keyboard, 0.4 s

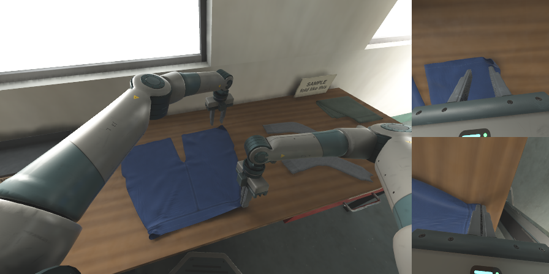R 150 610 226, -3 97 -25, 29 -24 -93, 2. L 58 554 648, -4 99 13, 95 0 32, 45. Base. Head 2 46. Camera 1440, 0 72 69, 100 0 0

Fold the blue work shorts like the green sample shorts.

R> a27 w2 q2 x2 B 2 -18 -2.0
